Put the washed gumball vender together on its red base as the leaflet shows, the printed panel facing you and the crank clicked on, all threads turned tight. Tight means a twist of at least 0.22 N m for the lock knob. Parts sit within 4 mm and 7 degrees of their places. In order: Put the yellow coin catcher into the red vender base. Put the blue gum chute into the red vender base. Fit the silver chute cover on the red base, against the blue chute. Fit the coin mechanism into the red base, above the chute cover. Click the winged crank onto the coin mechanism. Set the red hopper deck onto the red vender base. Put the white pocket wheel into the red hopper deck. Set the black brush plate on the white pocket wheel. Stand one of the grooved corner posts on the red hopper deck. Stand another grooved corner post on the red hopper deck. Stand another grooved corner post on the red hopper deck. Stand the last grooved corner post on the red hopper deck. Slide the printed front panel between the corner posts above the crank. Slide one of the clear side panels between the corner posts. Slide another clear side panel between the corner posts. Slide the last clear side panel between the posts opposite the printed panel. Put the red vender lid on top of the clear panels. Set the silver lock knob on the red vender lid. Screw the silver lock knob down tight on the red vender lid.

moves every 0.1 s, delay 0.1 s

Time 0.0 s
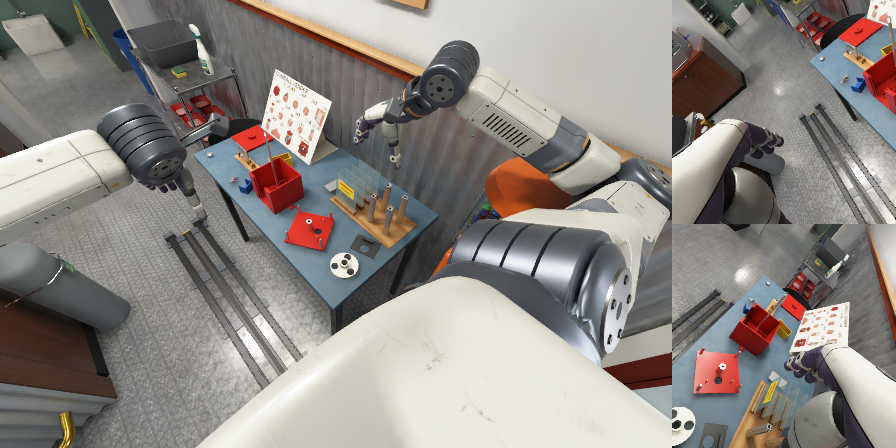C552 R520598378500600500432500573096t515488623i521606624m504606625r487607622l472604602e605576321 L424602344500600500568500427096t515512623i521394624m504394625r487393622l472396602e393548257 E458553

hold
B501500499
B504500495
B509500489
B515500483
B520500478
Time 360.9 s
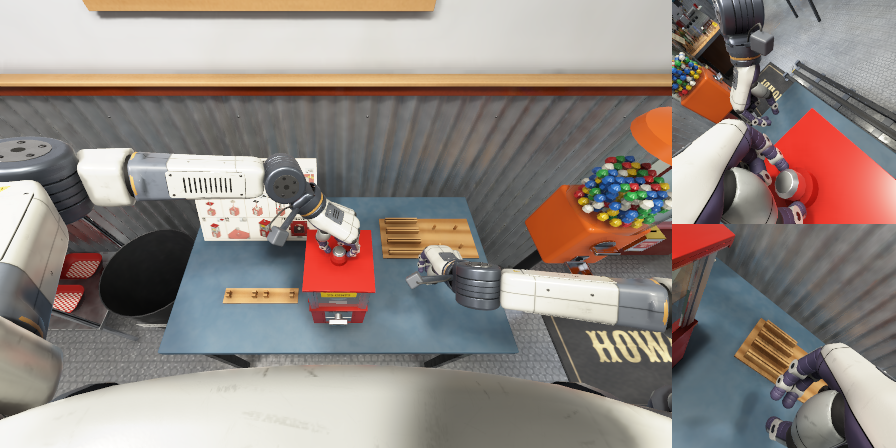C555 R556662323500600500499500600015t515532624i523562626m506562626r490540566l479539560e629581273 L500636325499600500401499513020t516478624i515428625m507456574r490460566l479461560e402567312 E500556

L501500498500459500500e486538481
L500500499500457500500e491560474
L499500501501451500500e501562475
L499500501501447500500t500496500i500504500
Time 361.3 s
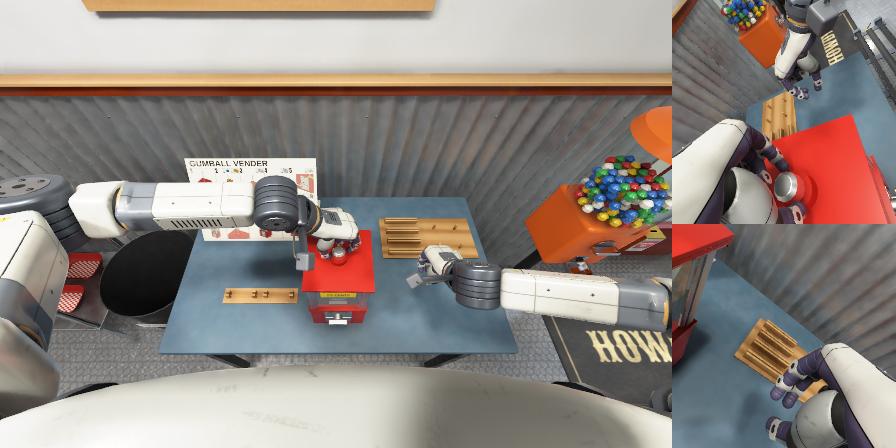C555 R556662323499600500499500600015t515532624i523562626m506562626r490540566l479539560e629581273 L500636325500600499409499460020t516478624i515428625m507456574r490460566l479461560e396577305 E500556

L501499501501452500500
L502499501501465500500i500504500
L501501501500490500500t500497500i500504500
L500501500500514501500t500499500i500502500
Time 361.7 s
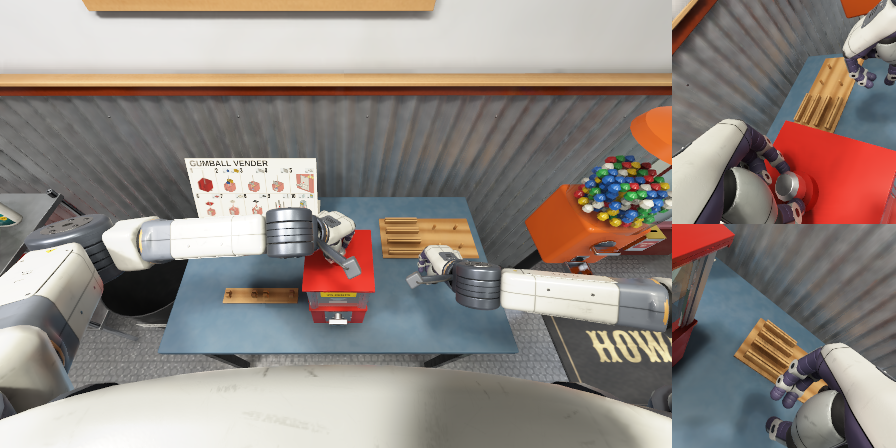C555 R555662323499600500499500600015t515532624i523562626m506562626r490540566l479539560e629581273 L500636325501600500444500417015t515475624i515432625m507456574r490460566l479461560e401593301 E500556

L498501501500536501500t501493499i501506499m500500498r500500498l500500498
L499501500500549501500t501487497i502511497m500500497r500500497e482463509
L499500500500552500500t501485496i502515495m500500497l501500497e488451516
L500500500499550500500t500487496m500500497r500500497e499441524
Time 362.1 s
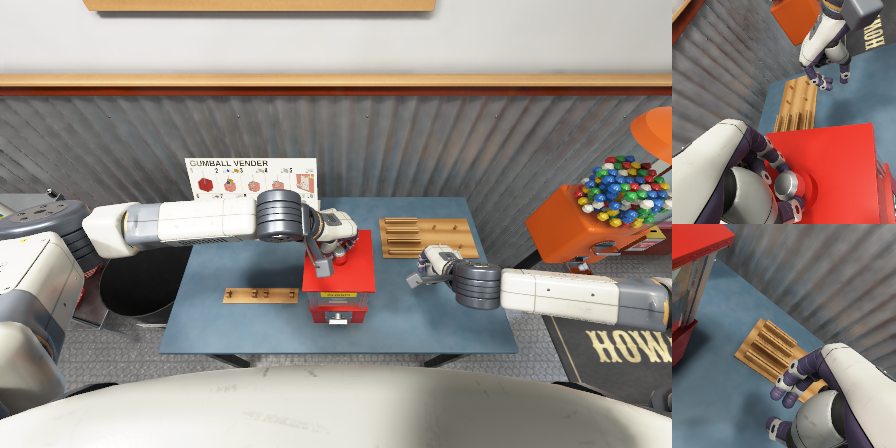C555 R556662323500600500499500600015t515532624i523562626m506562626r490540566l479539560e629581273 L500636325499600500412499452012t516472624i516434625m507456572r490460564l479461558e398587302 E500556

L500500500499546500500t500486496i502517495m500500497r500500497l501499498e509441526
L500500501499543500500m500500497r500500497l500500498
L500499501500542499500m500500497r500500497l500500498
L500499501499547499500
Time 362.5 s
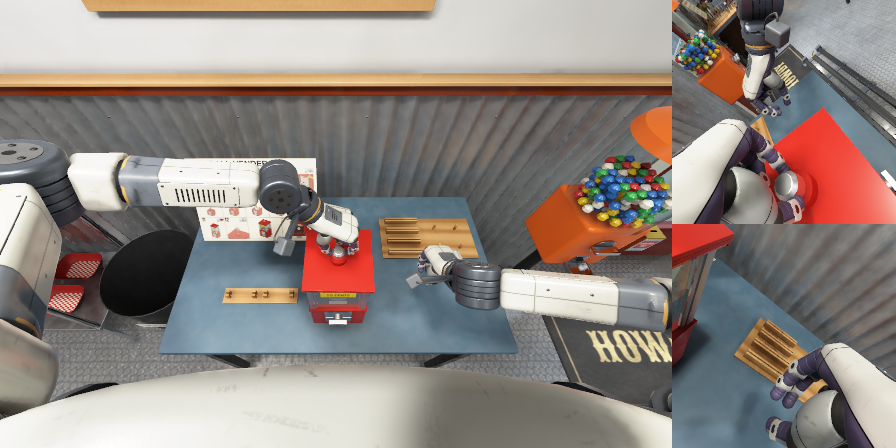C555 R555662323499600500499500600015t515532624i523562626m506562626r490540566l479539560e629581273 L500636325499600500400499510012t517472624i515435625m507456568r490460561l479460555e399567310 E500556

L500500501499553499500t499485496m500500497r500499497l500499498e530510513
L500500501499557500500
L500499500499559500500m500500497l500499498
L501499500499558500500t499486496i503516495m500499498r499499499l500499498e551500517
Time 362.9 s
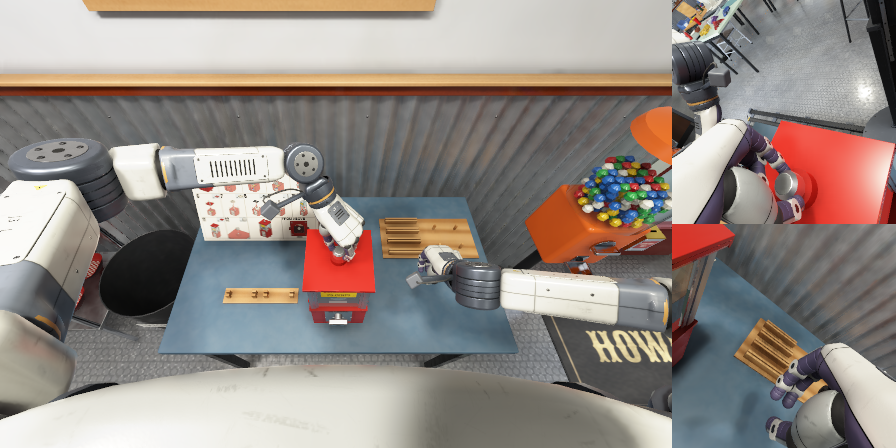C555 R556662323500600500499500600015t515532624i523562626m506562626r490540566l479539560e629581273 L500636325500600501429499570011t517471624i515434625m507456565r491459558l479459553e410570315 E500556

L501499500499559500500
L500499500500559500500
L500499500500559501500t499486496m500499499r500499499e550493509
L500499500500559501500
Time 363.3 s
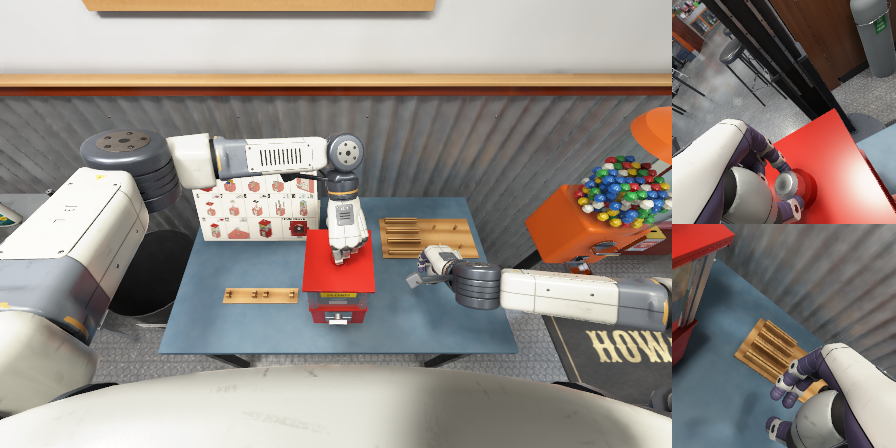C555 R556662323500600500499500600015t515532624i523562626m506562626r490540566l479539560e629581273 L500636325501600500487500599012t516471624i516434625m507455563r490458557l478459551e428570321 E500556

L501499500500558501500t500487497i501515496e543487505
L501499500500551501500t500494499i500507499
L500499500500541501500t500501500i500499500m500501501r500501500
L500499499500525501500t500503500i501498500
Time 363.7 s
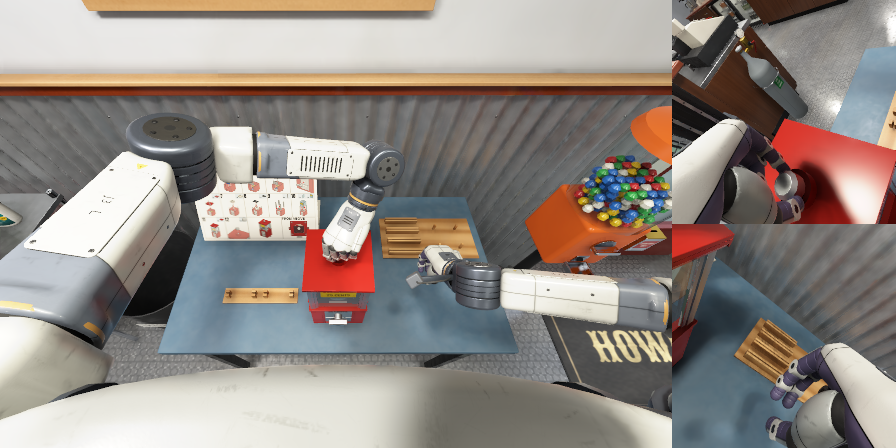C555 R555662323500600500499500600015t515532624i523562626m506562626r490540566l479539560e629581273 L500636325500600500563500578013t516472624i515433626m507454562r490458556l478459551e443566323 E500556

L500500499500511500500t499504500i501496500
L500500500
Li500499500
L500500500t500502500i499499500m500501505r500500503l500501504
